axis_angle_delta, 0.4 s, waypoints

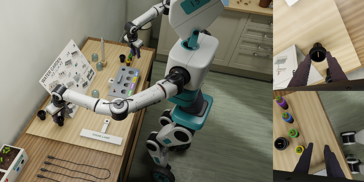R 441 -114 145, -8 -29 -95, -97 25 0, 30. L 575 555 74, 26 -3 -97, 12 99 0, 41. Base. Camera -142 1102 1148, 29 -64 -71, -88 -47 6

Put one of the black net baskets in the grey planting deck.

right position: 0.0 0.0 0.0
left position: -3.4 -6.1 7.2; rotation: 0.01 -0.03 -1.00 11.2; gripper: 3.9
base: 0.0 0.0 0.0
